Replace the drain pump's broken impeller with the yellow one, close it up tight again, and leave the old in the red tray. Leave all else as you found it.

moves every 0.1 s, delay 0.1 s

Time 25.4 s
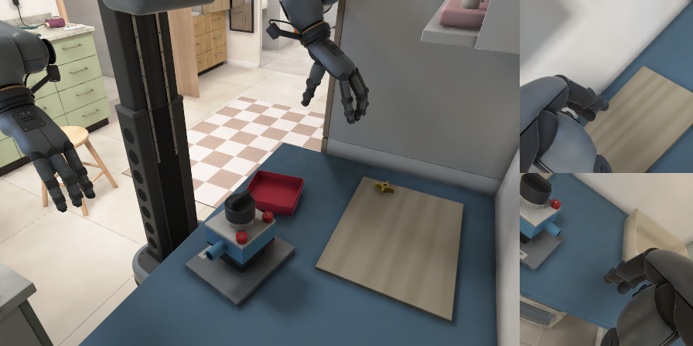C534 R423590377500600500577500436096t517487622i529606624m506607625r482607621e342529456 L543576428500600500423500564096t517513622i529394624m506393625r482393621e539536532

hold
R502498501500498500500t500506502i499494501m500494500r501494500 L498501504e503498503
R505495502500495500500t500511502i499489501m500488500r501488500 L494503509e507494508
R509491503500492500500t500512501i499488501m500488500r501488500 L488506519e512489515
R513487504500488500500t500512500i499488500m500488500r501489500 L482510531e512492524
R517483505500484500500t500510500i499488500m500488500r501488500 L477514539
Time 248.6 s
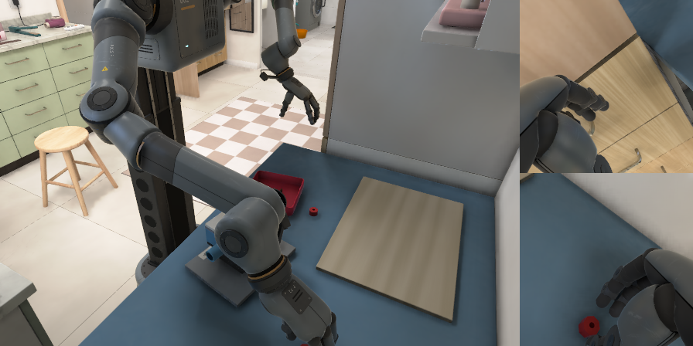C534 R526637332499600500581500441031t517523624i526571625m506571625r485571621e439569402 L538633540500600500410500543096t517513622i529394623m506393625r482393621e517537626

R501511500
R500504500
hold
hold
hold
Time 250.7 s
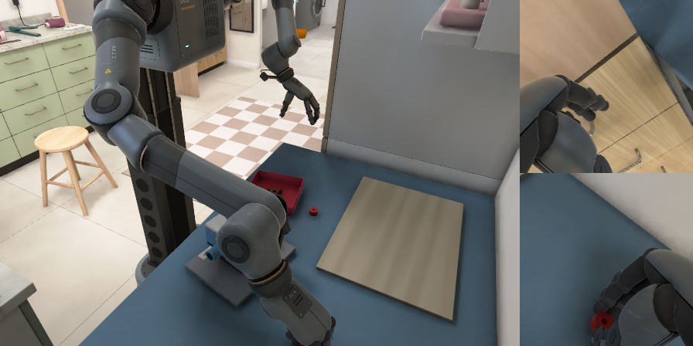C534 R526635333500600500581500441013t516532624i525562626m506561625r487554621e437569401 L538633540499600500410499543096t517513622i529394623m506393625r482393621e517537626

R489455515501494500500i499490497m500496499e467480489
R483458522501491500500t503514496i499489496m500496498
R478464529500488500500t503515496
R475473535500485500500i499489496
R472480538501484500500
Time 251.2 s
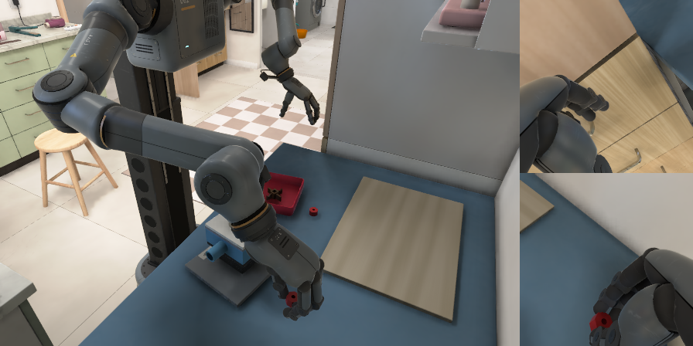C534 R519615342500600499588500452012t516532624i525561625m506560624r487554621e420560398 L538633540499600500410499543096t517513622i529394623m506393625r482393621e517537626

R471484539501484500500
R472485539501484500500
R474487538501484500500
R476489534501486500500
R482492524501490501500
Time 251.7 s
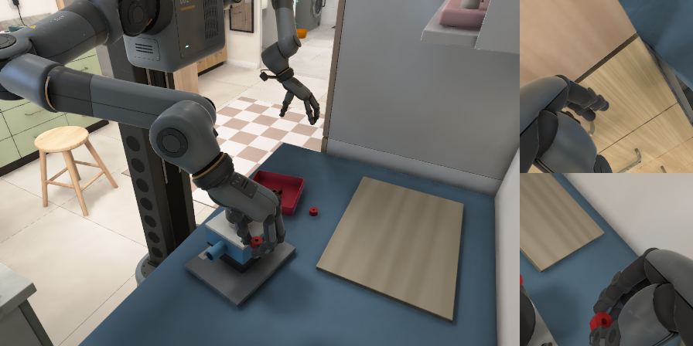C534 R504606363500600499598500480012t516532624i525561625m506560624r487554621e398546400 L538633540499600500410499543096t517513622i529394623m506393625r482393621e517537626

R489495515501493501500
R495498507
hold
hold
hold
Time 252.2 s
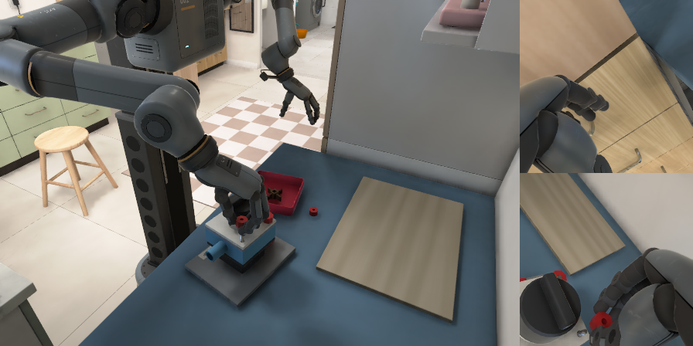C534 R499604370499600500600500490012t516532624i525561625m506560624r487554621e392543403 L538633540500600500410500543096t517513622i529394623m506393625r482393621e517537626

hold
R500502500501500499500
R500504500502500499500
R499506500
R499506500502500500500
R499506500502500499500
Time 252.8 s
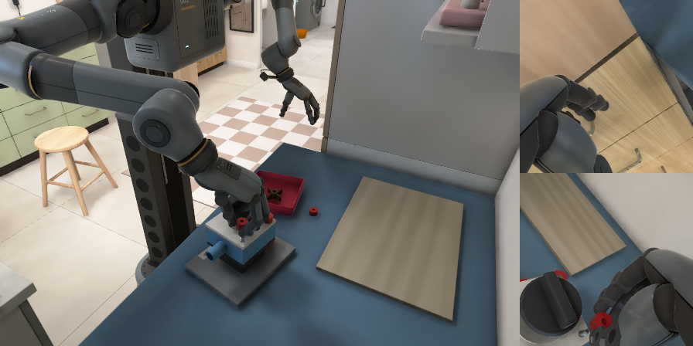C534 R499605370500600502600500490012t516532624i525561625m506560624r487554621e393544403 L538633540500600500410500543096t517513622i529394623m506393625r482393621e517537626

R499506501502500499500
R499506501
R500505500501501499500
R500505500
R500506500
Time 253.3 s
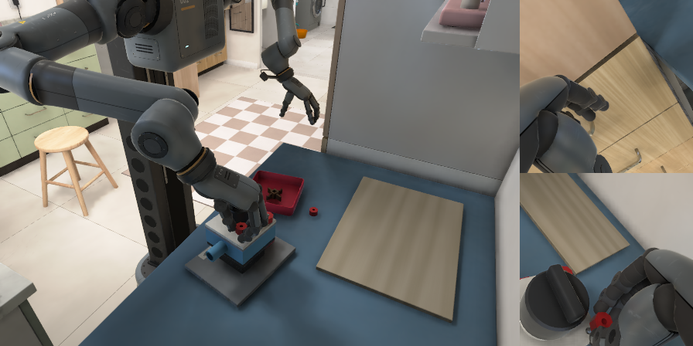C534 R499608371502600505599499490012t516532624i525561625m506560624r487554621e392546403 L538633540500600500410500543096t517513622i529394623m506393625r482393621e517537626

R500506500
R500506500
R500505500e502499499
R500505500
R500503500
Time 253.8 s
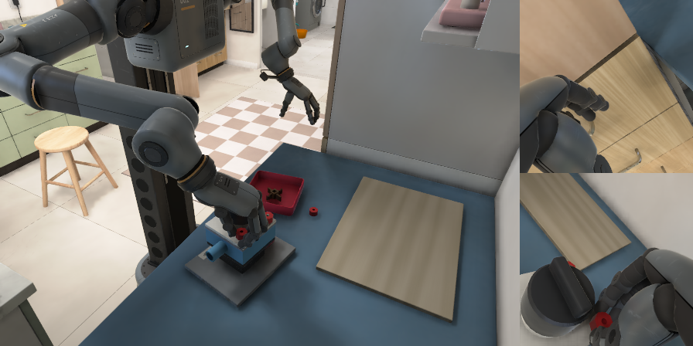C534 R499612371502600505599499490012t516532624i525561625m506560624r487554621e393547403 L538633540500600500410500543096t517513622i529394623m506393625r482393621e517537626

hold
hold
Rt502508498i499494498m500498499
Rt500501500i500499500m500499500
Rt500499500i500501500m500501500r500501500
Rt500499500i500501500m500502500r500502500
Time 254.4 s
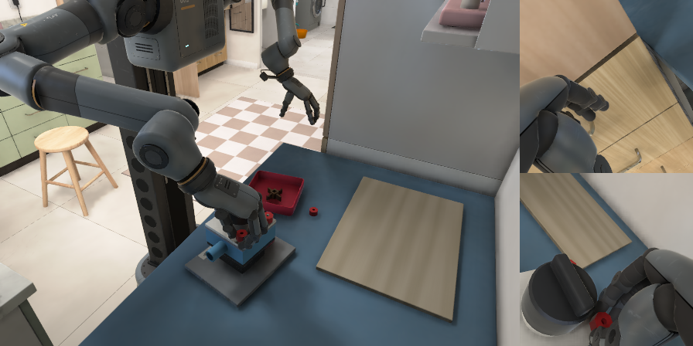C534 R499612371502600505599499490014t516531624i525562626m506561624r487554621e393547403 L538633540500600500410500543096t517513622i529394623m506393625r482393621e517537626

R499501500498500501500t500498500i500502500m500503500r500503500
R500501499495500502500t500498500i500502500m500503500r500504500
R508501494t501493500i501508499m500508500r499511500
R515500491i501509499r499514500
R513500502t501496499i501506499
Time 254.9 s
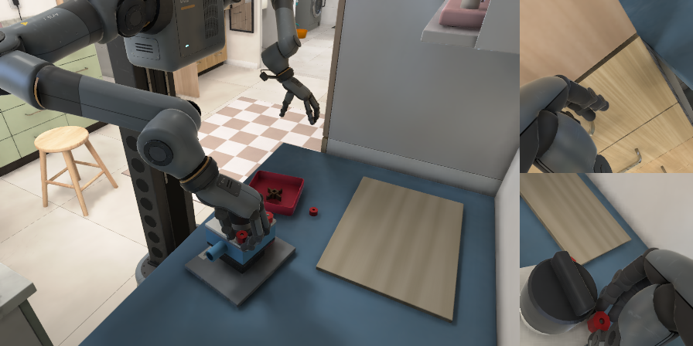C534 R500613369500600501599500490023t516527624i525566625m506566624r486559621e394547402 L538633540500600500410500543096t517513622i529394623m506393625r482393621e517537626

R505500516i500501500
R487500519
R473499512t504507499 L500500502
R476499492i500499500
R491500475t500501500e503498498
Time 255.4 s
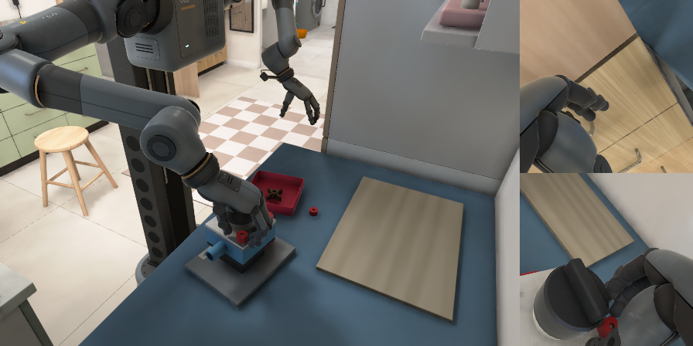C534 R496612373501600500599499490034t517523623i526571625m506576626r485570621e390545405 L538633541499600500410500543096t517513622i529394623m506393625r482393621e517537626

R512501478m500492499e518500490
R527502492i499494499m500496499
R522500510m500499500 L500500498
R507499521i500499500m500501500
R487498522 L500500503
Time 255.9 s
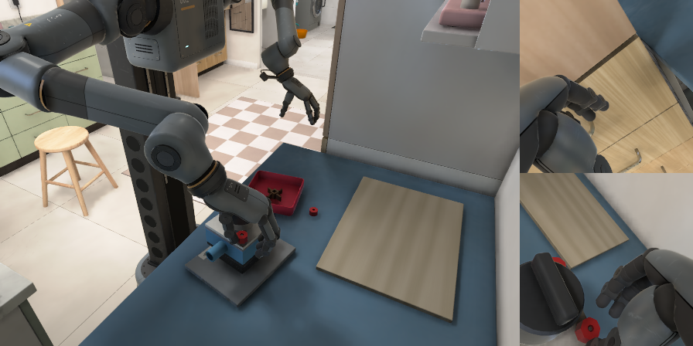C534 R502613368500600501599500490034t514520623i526570625m506569624r485571621e397546401 L538633540500600500410499543096t517513622i529394623m506393625r482393621e517537626

R474498512t504506500i500501500
R477500490
R491502474t500501500
R512503478m500493498
R526502492i500495499
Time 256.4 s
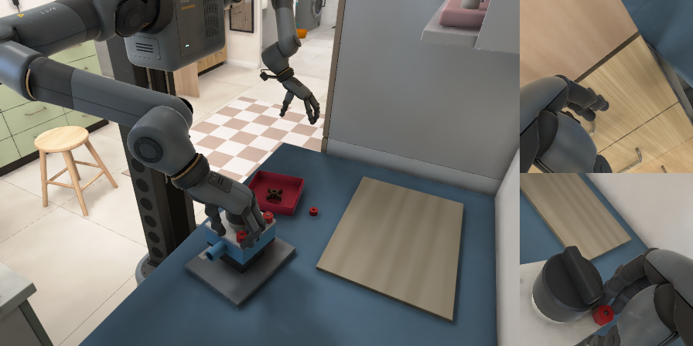C534 R496612370501600501600499490034t517524623i526575625m506573625r485571621e391543404 L538633541499600500410500543096t517513622i529394623m506393625r482393621e517537626

R523499511i500497500m500499500
R508499521i500499500 L500500501
R487499521t503503500
R473499512t505506500e477481510
R477499491
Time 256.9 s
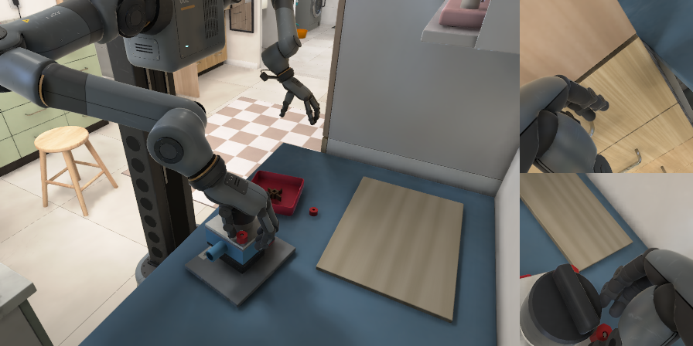C534 R500613373500600501599500490033t515521624i526570625m506570625r485571621e394543402 L538633540499600500410499543096t517513622i529394623m506393625r482393621e518537626

R491501474t500501500
R512502478
R526502492m500497499
R522500510
R508499521m500501500
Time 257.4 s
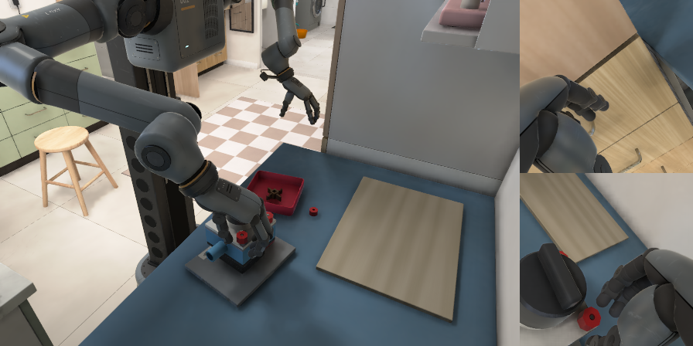C534 R501613367500600501599500490031t517523624i526571625m506570625r485571621e396543401 L538633540500600500410500543096t517513622i529394623m506393625r482393621e517537626

R488498521m500501500
R474499511t505506499
R477500490t502503500
R491501475m500498500
R512502479t499500500m500493499
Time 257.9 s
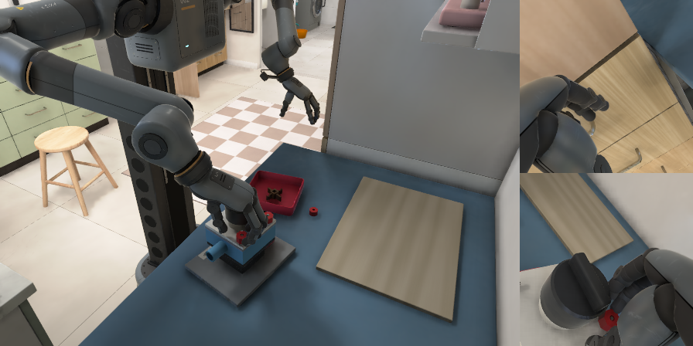C534 R495612372501600500599499490034t517523623i526571625m506577626r485571621e391539403 L538633541499600500410500543096t517513622i529394623m506393625r482393621e517537626

R526502492
R524500510i500497500
R508499521i500499500e501493499
R487499521t503503500m500501500e487481505
R473499512t506506500
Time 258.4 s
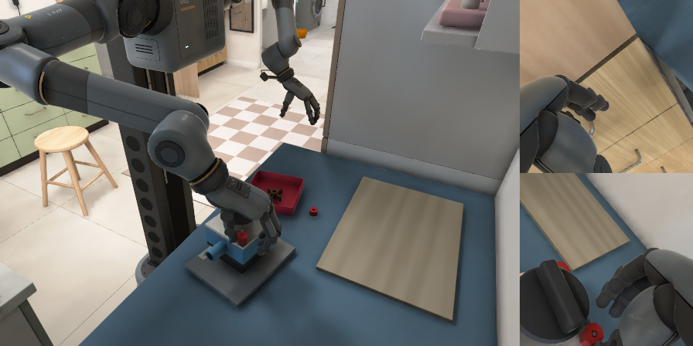C534 R502613370500600501599500490036t512518624i526570625m506570625r485571621e397540400 L538633540500600500410499543096t517513622i529394623m506393625r482393621e518537626

R478500491t503503500i500501500
R491501475t500501500
R511502478m500493498
R526502492i500495499m500497499
R524500510m500499500
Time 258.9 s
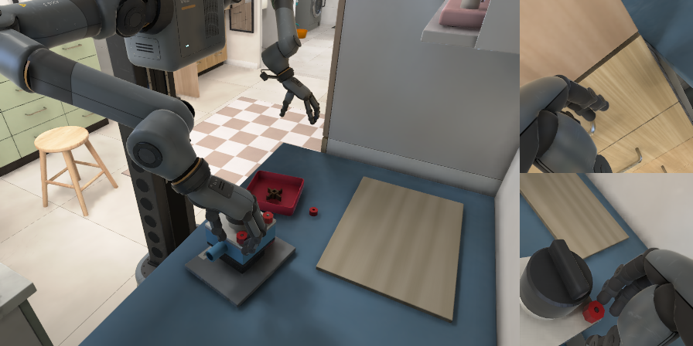C534 R497613367500600501599500490032t517523624i526573625m506571625r485571621e395537401 L538633541500600500410500543096t517513622i529394623m506393625r482393621e517537626

R508499521i500499500
R487498521
R474498513t505506499e479482510 Le500500501
R477500491t502503500e485499508
R491502474t501501500
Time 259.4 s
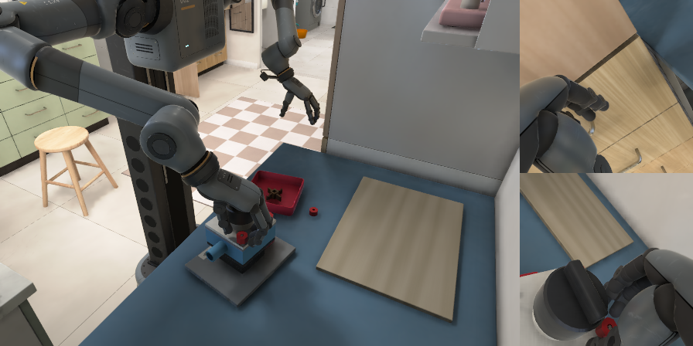C534 R497612374500600500599500490032t516523624i526570625m506572625r485571621e393535402 L538633541499600500410500543096t517513622i529394623m506393625r482393621e517537626

R511503479
R526504492500500501500t500499500
R524501510 L500500499
R509499521
R486498521t503504500
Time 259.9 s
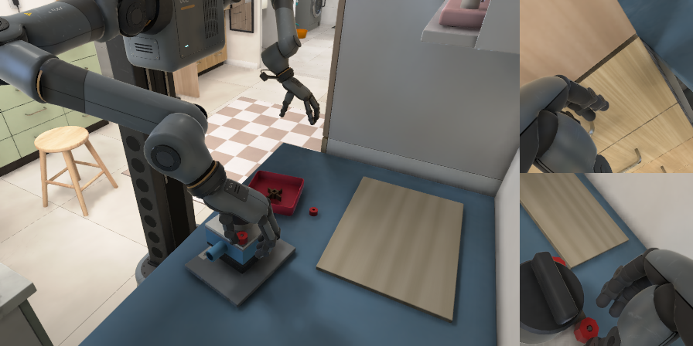C534 R503613368500600501600500490035t514519624i526570625m506571625r485571621e398540400 L538633540499600500410499543096t517513622i529394623m506393625r482393621e517537626

R473498512t504507500
R477500491
R492501475t500501500
R512502478
R525503492
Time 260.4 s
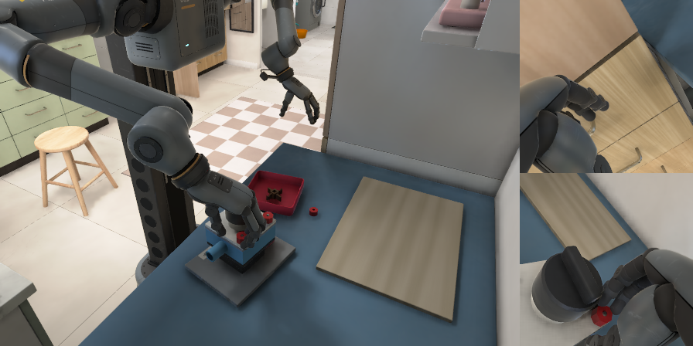C534 R496612370501600500600499490033t517523624i526574625m506572625r485571621e393535402 L538633541499600500410500543096t517513622i529394623m506393625r482393621e517537626

R523501510
R508499521
R487498522
R474499513t505506499e479486511 Le500500500
R478500491t502503499e486499508
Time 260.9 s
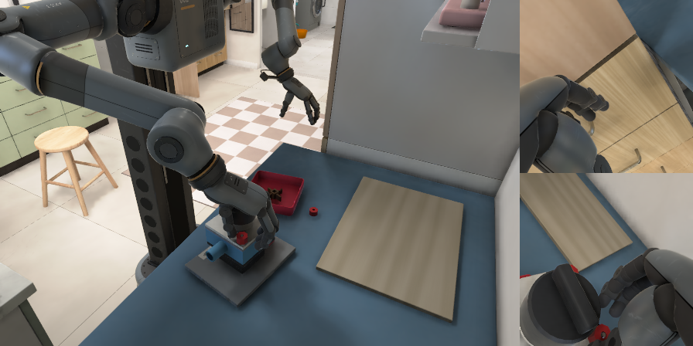C534 R500613373500600500599500490033t516521624i526570625m506571625r485571621e396535401 L538633540500600500410499543096t517513622i529394623m506393625r482393621e517537626

R490501474500499500500t500501500
R503504483500492501500m500494499
R511506501500487501500
R509505508501490501500i500497500
R504499505500496500500 L500500500
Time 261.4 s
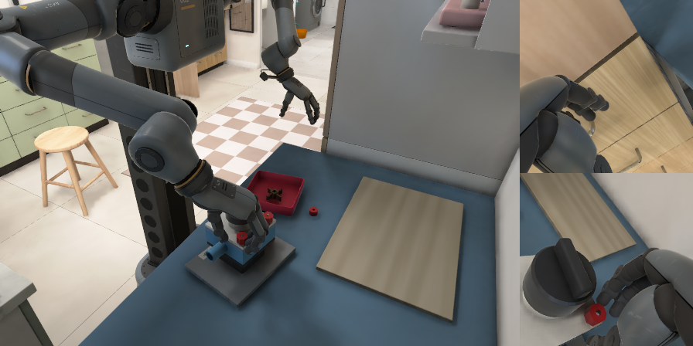C534 R498614369500600500600500500031t517523624i526571625m506570625r485571621e395538401 L538633540500600500410500543096t517513622i529394623m506393625r482393621e517537626

hold
hold
hold
L500500500
R501501499
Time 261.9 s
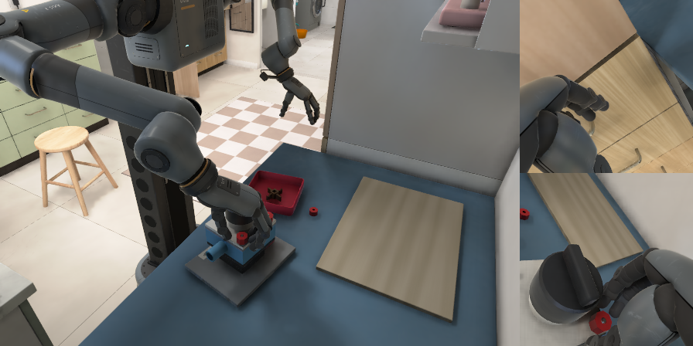C534 R498613371500600500600500504030t517523624i526570625m506570625r485571621e396539401 L538633540500600500410500543096t517513622i529394623m506393625r482393621e517537626

hold
hold
hold
hold
R508499493500508500500
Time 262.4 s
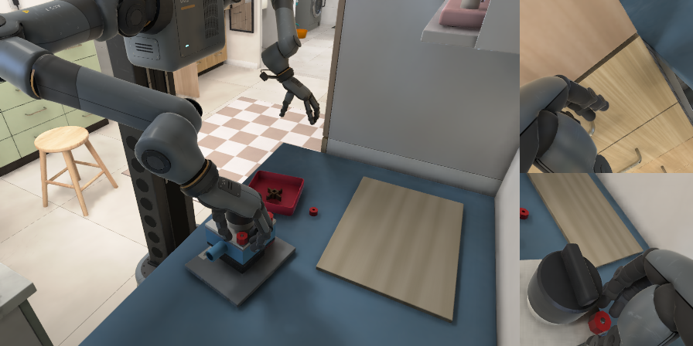C534 R499613370500600500600500504030t517523624i526570625m506570625r485571621e396540401 L538633540500600500410500543096t517513622i529394623m506393625r482393621e517537626

R516498491500514500500
R514498503500511500500
R505499517
R487499519
R474499512t505508499e479482510 Le500500501
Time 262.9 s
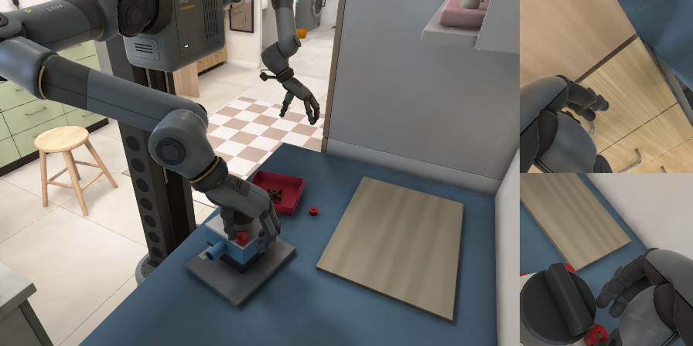C534 R502613372500600501599500490035t514518624i526570625m506570625r485571621e398539400 L538633540500600500410499543096t517513622i529394623m506393625r482393621e517537626

R478500492t502504500e485500508
R491500475t500501500
R511502478t499499500
R526503492
R523501510t500499500 L500500498
